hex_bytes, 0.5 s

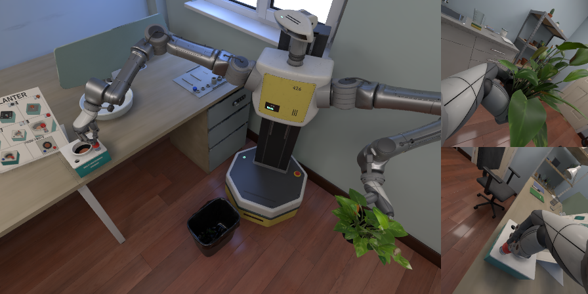R -544 800 734, 1 100 0, -70 0 -71, 0, tips 18 45 134, 26 56 135, 7 52 135, -11 45 65. L 414 700 305, -71 43 -56, -62 0 79, 71, tips 12 -8 134, 25 -100 137, 8 -92 135, -11 -47 60. Base. Camera 1681, 1 75 66, 100 -1 0

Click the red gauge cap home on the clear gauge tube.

8167EF9317F97FD800FFF8238AE7C37ED7AD7E17F37B57D97FF80E7EF7F47EC7EE80080080075B8008007F4800800800800800800800800800800800800
